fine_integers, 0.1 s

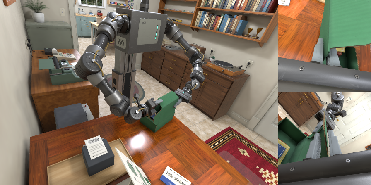R 493 -205 212, -4 100 -1, 41 3 91, 18. L 516 -60 145, 1 -87 -50, -100 -1 0, 8. Base. Camera 874 -783 668, -59 62 -52, 66 74 13
49262,-20541,21185,-3880,-19977,-19572,1796,51623,-6022,14504,15923,-15755,9200,830,0,0,0

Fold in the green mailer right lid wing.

49924,-23460,21400,-4862,-19679,-18930,1750,51662,-6047,14489,15927,-15758,9185,444,0,-1,-3
